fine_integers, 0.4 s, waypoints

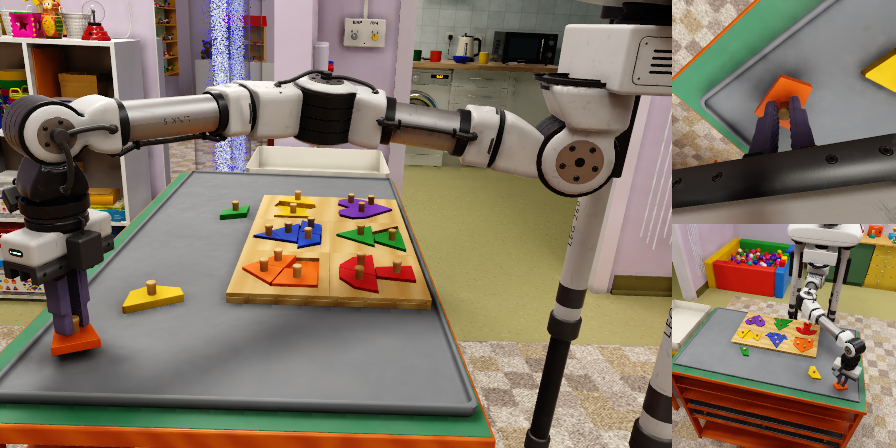R 881 204 49, 0 0 -100, -36 -93 0, 13. Base. Camera 590 780 388, -2 -94 -34, -100 1 4
88060,20365,4904,30839,-5822,7,1285,0,0,0

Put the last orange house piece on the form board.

82721,15576,8947,30409,-7917,-38,0,5,-17,-1
